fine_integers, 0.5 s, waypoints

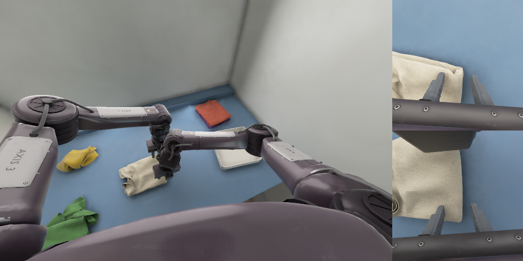R 357 109 41, 6 27 -96, 25 -94 -25, 46. L 474 140 41, -6 24 -97, 24 -94 -25, 46. Base. Camera 129 -11 690, 59 -9 -81, -16 -99 0
35748,10882,4090,-28519,-3533,-1320,4609,47449,13952,4128,-28685,-3676,465,4645,0,0,0

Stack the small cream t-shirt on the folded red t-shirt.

35519,10801,2096,-28492,-3659,-1287,4609,47062,13740,2097,-28708,-3542,469,4645,-7,1,-5
